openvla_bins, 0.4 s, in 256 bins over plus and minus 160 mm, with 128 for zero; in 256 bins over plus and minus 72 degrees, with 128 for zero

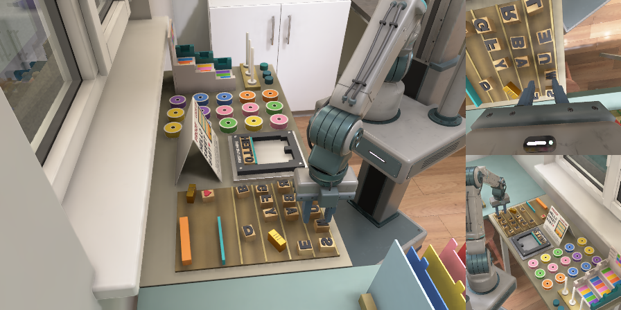R 176 127 731, 2 75 66, 100 -3 1, 35. Base. Camera 633, -2 -76 -65

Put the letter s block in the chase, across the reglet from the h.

140 148 108 128 129 129 81 128 128 128
